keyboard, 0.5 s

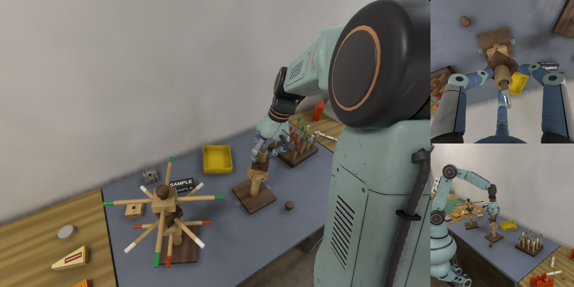R 161 479 482, -13 99 3, -96 -13 25, 54, tips 0 -27 147, 37 21 147, -31 18 147. Base. Head -29 42. Camera 730, 0 67 74, 100 0 0

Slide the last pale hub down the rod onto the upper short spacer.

> r14 z14 index 4 2 0 middle -10 6 0
